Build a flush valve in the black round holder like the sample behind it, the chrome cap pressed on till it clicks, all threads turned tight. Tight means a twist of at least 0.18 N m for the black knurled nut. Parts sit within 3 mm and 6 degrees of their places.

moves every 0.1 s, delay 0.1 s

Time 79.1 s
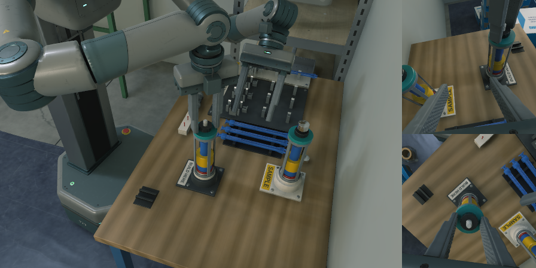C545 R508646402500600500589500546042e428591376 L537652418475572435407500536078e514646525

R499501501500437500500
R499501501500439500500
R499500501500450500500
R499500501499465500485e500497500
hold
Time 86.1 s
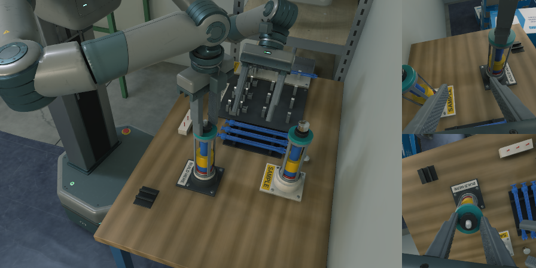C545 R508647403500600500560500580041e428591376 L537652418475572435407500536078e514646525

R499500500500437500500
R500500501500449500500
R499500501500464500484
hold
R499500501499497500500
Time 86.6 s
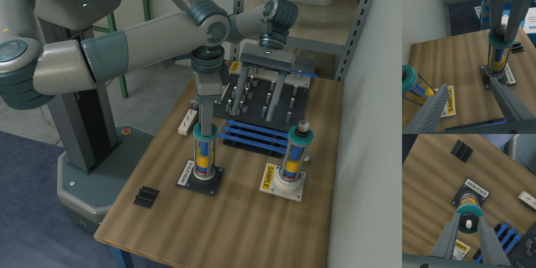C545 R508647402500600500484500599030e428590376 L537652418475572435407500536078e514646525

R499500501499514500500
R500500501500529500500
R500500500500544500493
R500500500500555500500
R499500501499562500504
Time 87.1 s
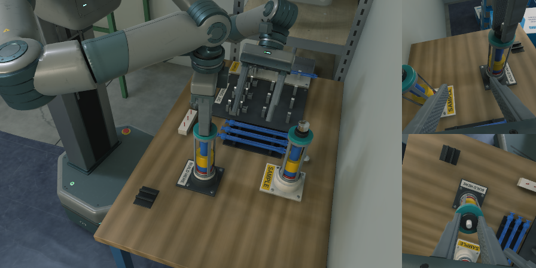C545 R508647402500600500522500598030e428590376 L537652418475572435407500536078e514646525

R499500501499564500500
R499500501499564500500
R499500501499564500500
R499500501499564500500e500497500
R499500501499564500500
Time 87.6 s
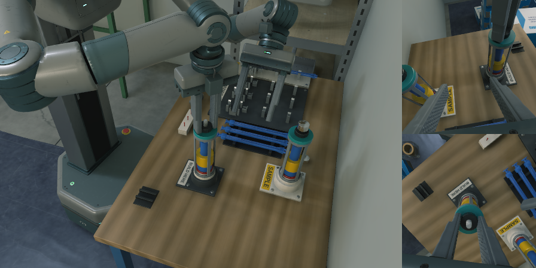C545 R508647402500600500594500535030e428591376 L537652418475572435407500536078e514646525

R499500500500564500500
R499500500500565500500
R499500501500565500500
R499500501500564500500
R499500501500564500500
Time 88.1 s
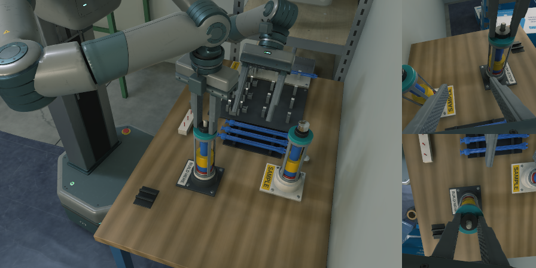C545 R508647402500600500579500439030e428591376 L537652418475572435407500536078e514646525

R499500501500564500500
R499500501500565500500
R499500501500565500500
R499500501500564500500
R499500501500563500500
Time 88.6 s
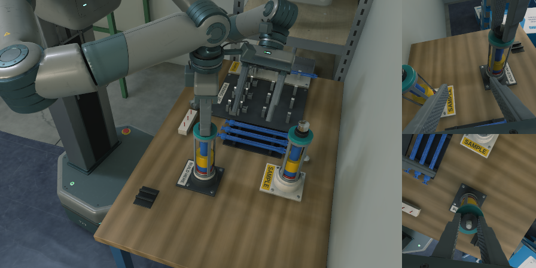C545 R508647402500600500490500401030e428592376 L537652418475572435407500536078e514646525

R499500501500559500500e500498500
R500500501499553500500
R500500501499545500500
R499500501500538500500
R499500501500530500500
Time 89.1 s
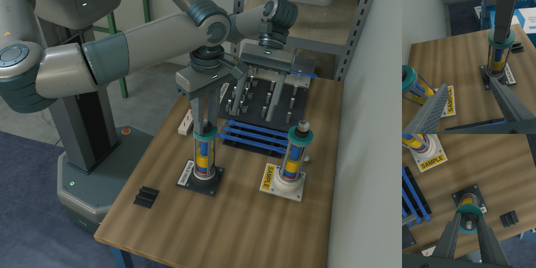C545 R508647402500600500420500440031e428592376 L537652418475572435407500536078e514645525

R499501501500524500500
R499501501500518500500
R499501501500513500500
R500501501500509500500
R500500500500506500500
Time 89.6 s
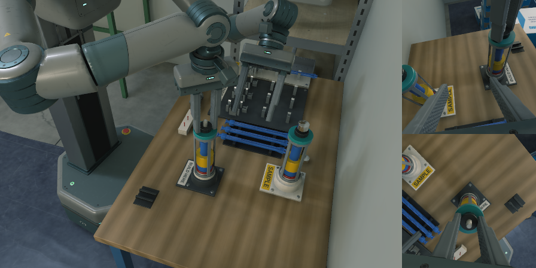C545 R508647402500600500405500468031e428593376 L537652418475572435407500536078e514645525

hold
R499500501
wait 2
R499500501500501500490
R499500501500504500500
R499500501500511500500
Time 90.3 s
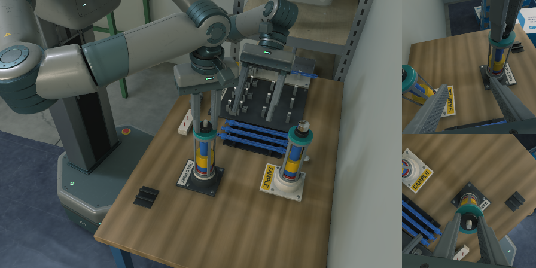C545 R508647402500600500404500472030e428593376 L537652418475572435407500536078e514645525

R499500501499518500500
R500500501499525500500
R500500501500529500500
R500500501500529500500
R499501501500526500500
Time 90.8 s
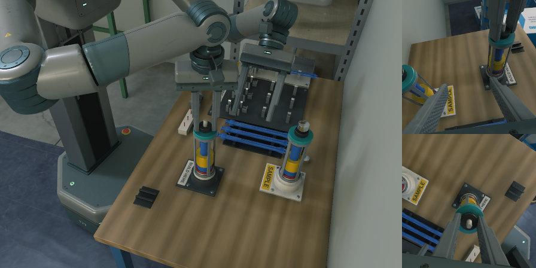C545 R508647402500600500400500498030e429593376 L537652418475572435407500536078e514645525

R499501501500520500500
R499501501500516500500
R499501500500512500500
R499500500500509500500
R499500501500506500500
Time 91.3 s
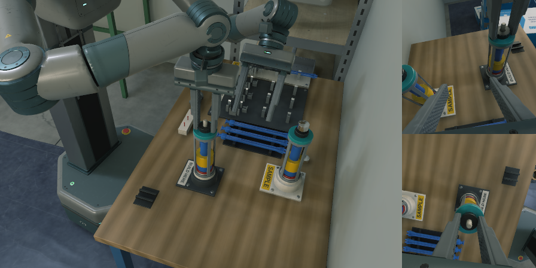C545 R508647402500600500404500528030e428593376 L537652418475572435407500536078e514645525

hold
R499500501500502500500
hold
hold
R499500501500498500512
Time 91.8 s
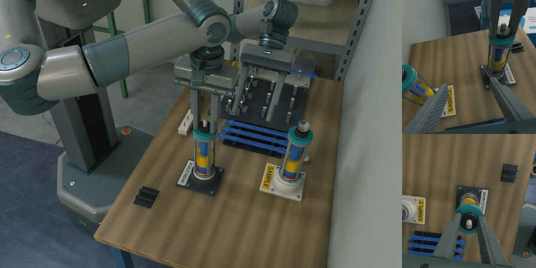C545 R508647402500600500406500533030e428594376 L537652418475572435407500536078e514645525

R499500501500493500500
R500501501500481500500
R500501501500468500500
R500501501500455500500
R499500501500445500500
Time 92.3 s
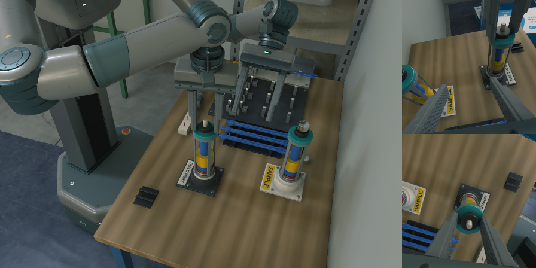C545 R508647402500600500400500506042e429594376 L537652418475572435407500536078e514645525

R499500501500440500500
R499500501500441500500e501494500
R499500501500452500500
R499500500500466499481
R499500500500482499500
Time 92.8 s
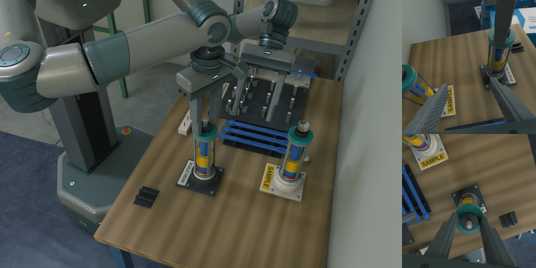C545 R508647402499600500429500430042e429592376 L537652418475572435407500536078e514646525

R499500501500495500500
R499500501500508500500
R500500501500518500500
R499500501500525500500
R499500501500529500490
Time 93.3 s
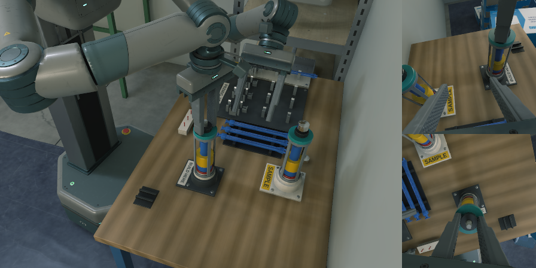C545 R508647402500600500427500432031e428592376 L537652418475572435407500536078e514646525

R499500501499527500500
R500500500499524500500
R500500500500520500500
R500500501500516500500
R499500501500512500500
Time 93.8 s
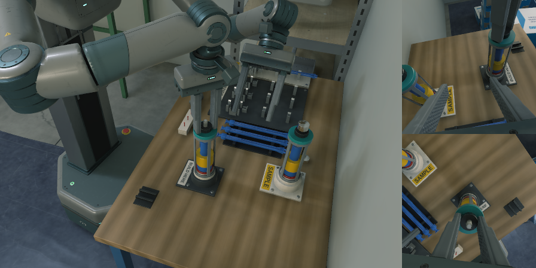C545 R508647402500600500408500462031e428592376 L537652418475572435407500536078e514646525

R499500501500509500500
R499500501500507500500
R499500501500505500500
hold
hold
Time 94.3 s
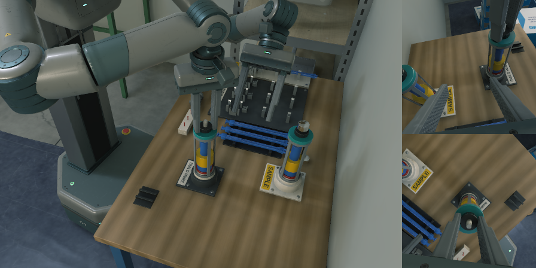C545 R508647402500600500404500473030e428593376 L537652418475572435407500536078e514646525

hold
R500500501500512500500
R500500501500521500500
R499501501499522500500
R499501501499517500500
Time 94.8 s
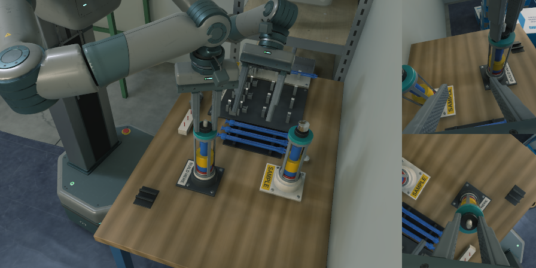C545 R508647402500600500401500488030e428593376 L537652418475572435407500536078e514646525

hold
R499501500500506500500
hold
hold
R499501500500502500522
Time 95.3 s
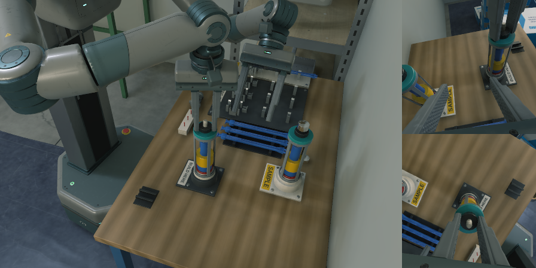C545 R508647403500600500400500498030e428593376 L537652419475572435407500536078e514646525

hold
R500500501
hold
R500498501 L501501501500499500468
R500492499 L509507502500496500500
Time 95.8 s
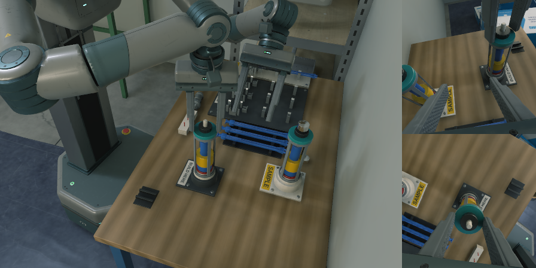C545 R508647402500600500400500500052e428593376 L537652418475572435407500536077e514646525

R501485497 L518514503500492500500
R502479493 L529520504500487500500
R504478488 L535524504499483500500
R506479481 L537525505499480500500
R509481475 L536525505500479499500
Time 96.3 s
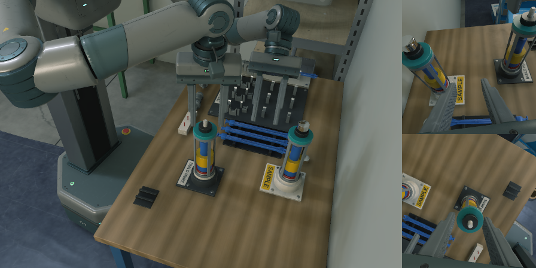C545 R509639399500600500400500500052e429590376 L548659420486572431402500519046e514649527

R510483470 L535524505500479499500
R511486468 L535523505500480499500e496510508
R510490472 L536524506500480500500
R507494479 L537524506499480500500
R504497489 L538526506499480500500
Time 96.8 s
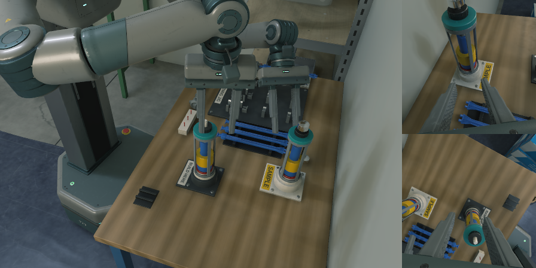C545 R514633386500600500400500500052e432585378 L565670422509572431401500488046e511654531

L537526506500482499500e491505495
L530521505500487499500e491502491
L521516504500493499500e494500492
L511509503
hold
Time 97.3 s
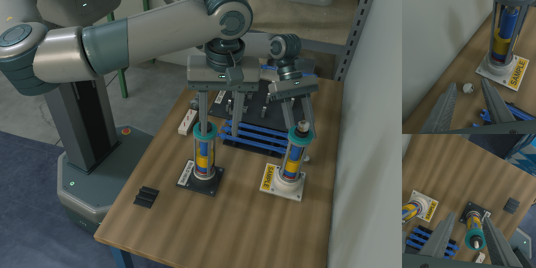C545 R515632384500600500400500500052e433584378 L579680424523571434405500467046e508656529

L501500501500499500500
hold
hold
L500508497
L501516492
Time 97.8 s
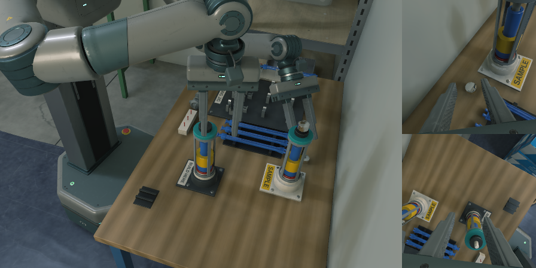C545 R515632384500600500400500500052e433584378 L580681424523571434406500466046e508656529

L503525488
L504528486
L503526488
L501520492
L501511497
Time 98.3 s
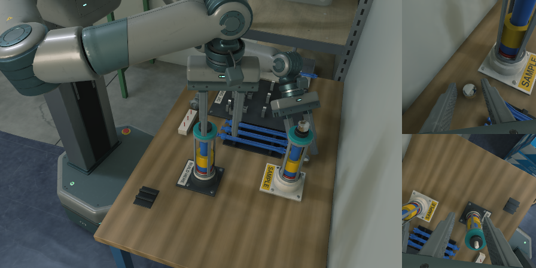C545 R515632384500600500400500500052e433584378 L581691419523571434406500467046e507654525

hold
L500501500
hold
L499500500500500500474
hold
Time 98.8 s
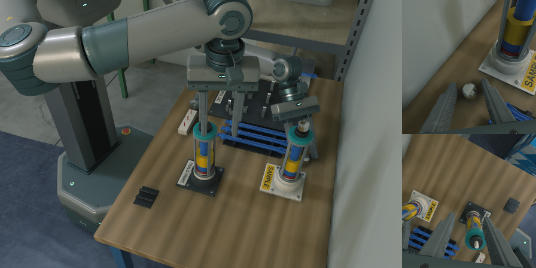C545 R515632384500600500400500500052e433584378 L582693418523571434406500466045e507653524

hold
hold
hold
L500500501500500499493
L500500501500500499504
L499501501500500500500
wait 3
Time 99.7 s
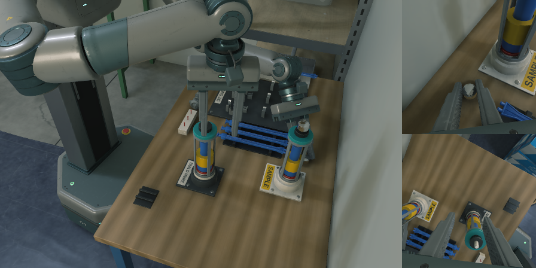C545 R515632384500600500400500500052e433584378 L581693418523571434406500466025e507653524

hold
L496489501500501500500
L491477501500502500500
L481464502500505500500
L469458504500508500500e500506507
L459457505500510500500e499508508
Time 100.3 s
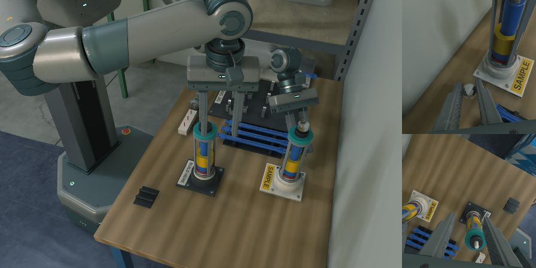C545 R515632384500600500400500500052e433584378 L577684418521571433405500470025e507654524

L452459505500512500500e498507507
R499500501 L449461503500513500500
L448461500500514501500
L448462496500514501500
L448462491500514501500
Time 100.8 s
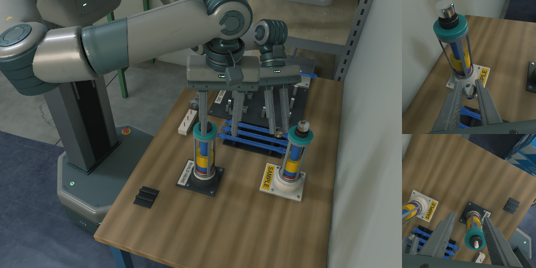C545 R515632384500600500400500500052e433584378 L556666419509571430401500488025e505657527

L450461485500514500500
L452461481500514500500
L454461476500513500500e501476474
L456463474500512500500
L459464473500511501500
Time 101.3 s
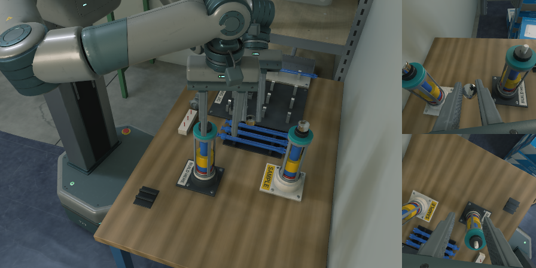C545 R515632384500600500400500500052e433584378 L534648410494571430400501509025e504651518

L462467474500510501500
L471475481
L481483487
L490491494499501500500
L495496498
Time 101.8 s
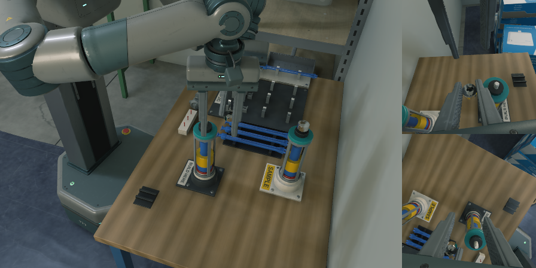C545 R515632384500600500400500500052e433584378 L521636400486572431402500519025e502641507

hold
hold
hold
L491500501
L482500501
L472500501
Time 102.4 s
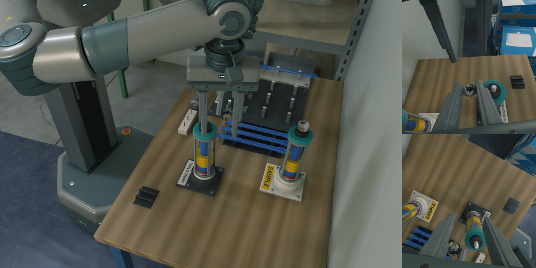C545 R515632384500600500400500500052e433584378 L519635400486571431402500520025e501641507

L469501502
L474502502
L482503502
L489502501
L494502501
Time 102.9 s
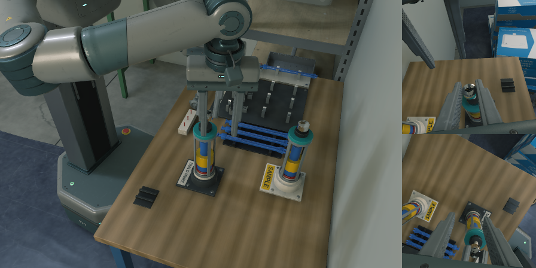C545 R515632384500600500400500500052e433584378 L508636400486571431402500519025e496645505

L497504501
L499506502e503501503
L500507502
L500507502
L499507501500500500500
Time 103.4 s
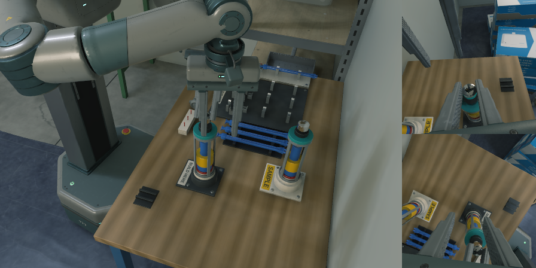C545 R515632384500600500400500500052e433584378 L507638400486571431402500519025e495646506

L499506501500500500510
L499504501
L500502501
hold
hold
L499495501
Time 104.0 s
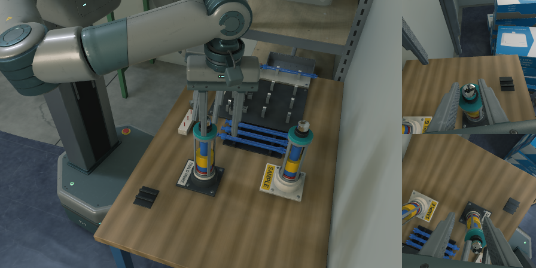C545 R515632384500600500400500500052e433584378 L507640400486571431402500520035e495648507

L499490501
L499487501e507491497
L499489501e510491500
L500494501
hold
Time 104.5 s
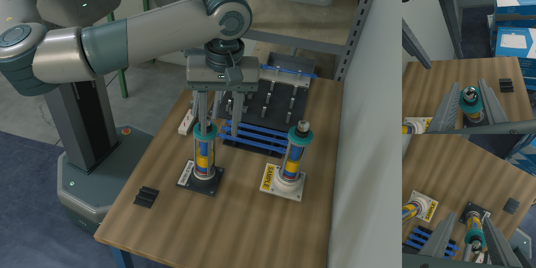C545 R515632384500600500400500500052e433584378 L507636400486571431402500520035e497645506

hold
L499500501500500500477
hold
hold
hold
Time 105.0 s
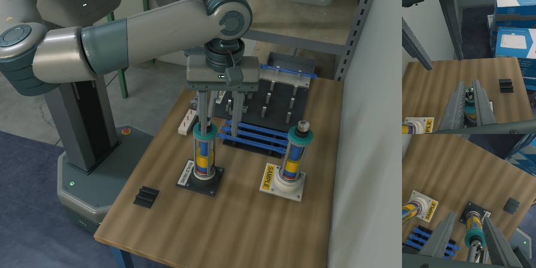C545 R515632384500600500400500500052e433584378 L507636400486571431402500519012e498644506

hold
L500503502
L500507502
L500512501
L499514501
L499518501
L500520501
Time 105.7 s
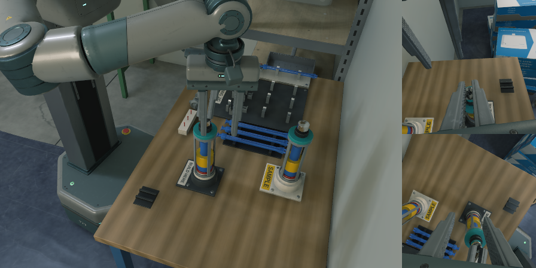C545 R515632384500600500400500500052e433584378 L507637400486570430402500520012e497646507

L501521501
L502519501
L502513501
L502505500
L501500500
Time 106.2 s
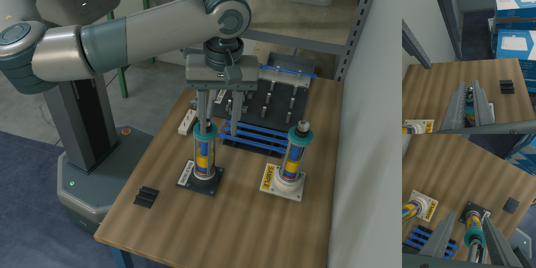C545 R515632384500600500400500500052e433584378 L507637400486569429402501520012e496647508

L500497500503500500525
L499496501
hold
hold
L500501501
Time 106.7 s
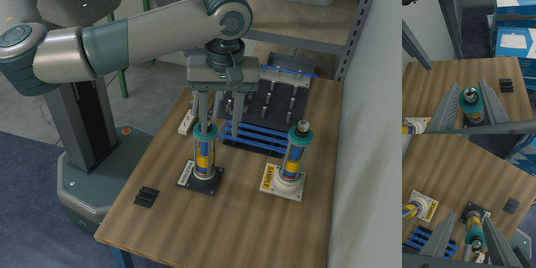C545 R515632384500600500400500500052e433584378 L507636400486571431402500520037e497645506

L500506501
L500512501
L499513502
L499510502
hold
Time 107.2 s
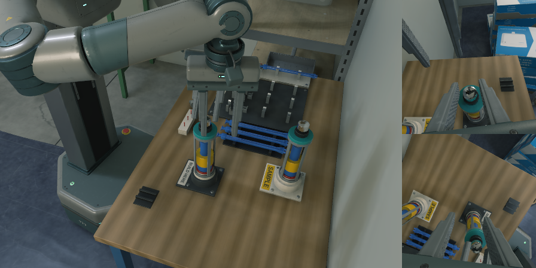C545 R515632384500600500400500500052e433584378 L507639400486571431402500520037e496646507

L500502501
hold
L500501501500500500483
hold
hold
